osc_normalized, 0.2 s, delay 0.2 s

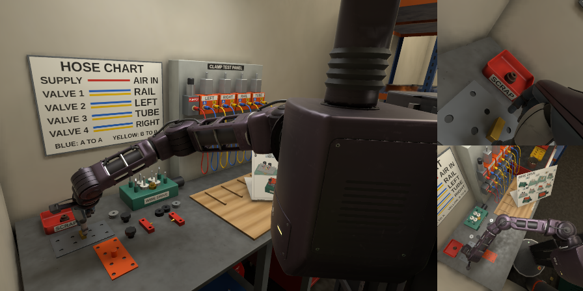R 618 -269 36, -1 0 -100, 71 -70 -1, 28, tips 12 12 104, 12 68 105, 5 37 62, -9 34 56, -18 33 49. Base. Camera 203 325 497, 4 -95 -30, -100 -5 4

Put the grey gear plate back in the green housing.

[-0.003, 0.003, -0.025, 0.006, -0.017, -0.001, 0.42, 0.001, 0.038, 0.000, 0.000, -0.032, 0.000, 0.000, 0.000, 0.000, 0.000, 0.000, 0.000, 0.000, 0.000, 0.000, 0.000, 0.000, 0.000]
